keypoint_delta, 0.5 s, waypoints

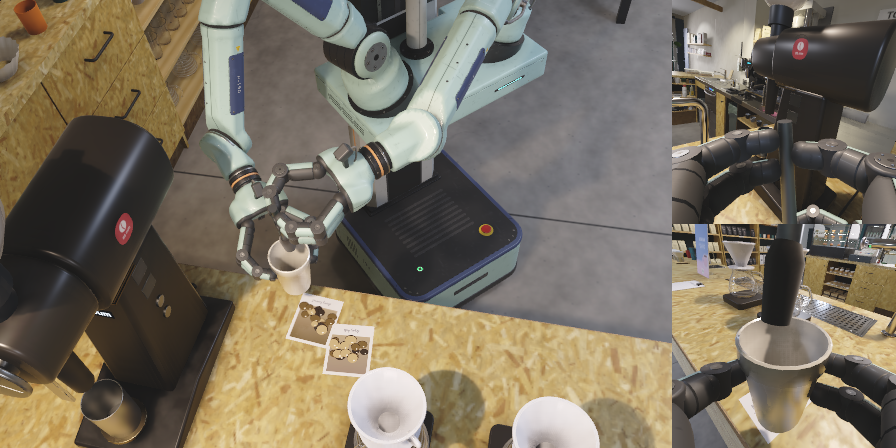R -196 1016 657, 44 38 -81, -88 -1 -47, 60, tips 0 -44 171, 15 41 170, -15 35 162. L -189 823 625, -87 10 -49, -50 -22 84, 8, tips 0 18 158, 15 -12 159, -15 -13 159. Camera 1148, -9 80 59, 99 11 0

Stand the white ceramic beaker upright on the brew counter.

R500500500487499493513499507t500520495i500487497m500487496 L498566501504500494496497507t500490495i500509496m500510495
